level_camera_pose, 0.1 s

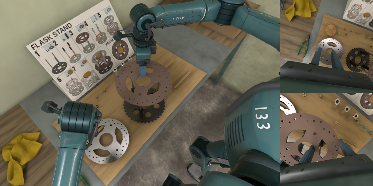R -6 526 449, -1 100 -2, -3 2 100, 78. L -195 520 191, -29 93 21, 60 0 80, 32. Base. Camera 724, -3 85 53, 100 3 0
R498631362499600498497502600078 L451630298471593521560500580032 B500500500

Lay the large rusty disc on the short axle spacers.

R499632362499600496497504600068
